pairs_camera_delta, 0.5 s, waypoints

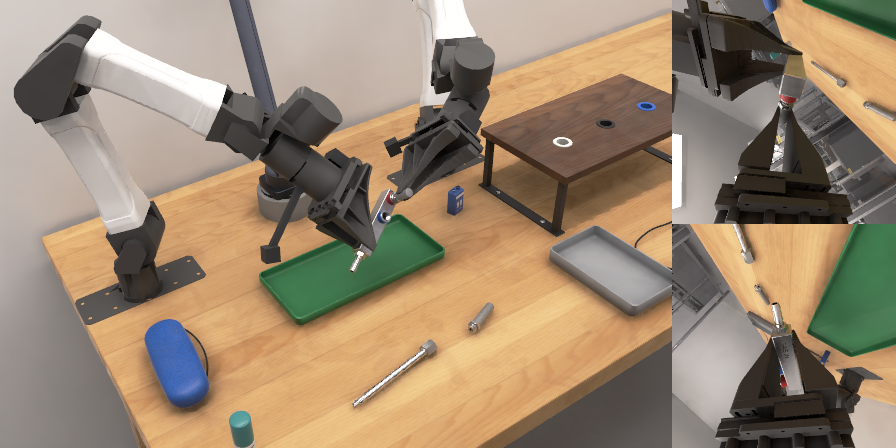R 41 31 1064, 77 55 33, -50 19 85, 22. L 101 -48 1067, -43 75 -50, 72 62 30, 12. Camera 767, -5 -80 -59

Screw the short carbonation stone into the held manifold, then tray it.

R: position x=+1 y=-1 z=+0 rotation rx=+1.1 ry=+1.2 rz=+0.2 grip=-10 | L: position x=+1 y=+0 z=-3 rotation rx=-0.2 ry=+1.7 rz=+2.6 grip=-10
